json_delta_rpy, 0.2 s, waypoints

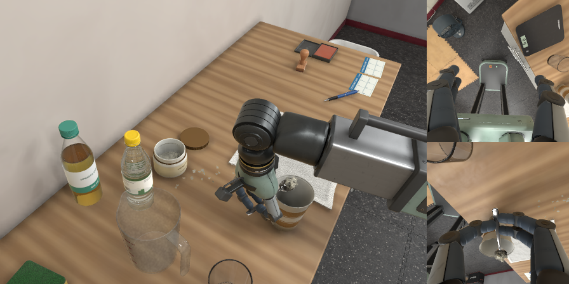R 405 -502 122, -17 -5 -98, 26 -97 1, 2, tips 0 -11 130, 12 8 131, -12 8 131. L 541 -53 325, 0 0 -100, 0 -100 0, 126, tips 0 75 145, 12 -74 147, -12 -74 147. Camera 669 -140 712, -29 -66 -69, -93 36 5

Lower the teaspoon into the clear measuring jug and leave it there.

{"right": {"position": {"x": -8.8, "y": 12.5, "z": -2.8}, "rotation": {"roll": -0.3, "pitch": 1.5, "yaw": 2.6}, "grip": 0.00, "thumb": {"thumb_x": 0.0, "thumb_y": 3.0, "thumb_z": -1.9}, "index": {"index_x": 0.0, "index_y": -2.4, "index_z": -1.0}, "middle": {"middle_x": 0.0, "middle_y": -2.9, "middle_z": -1.9}}}
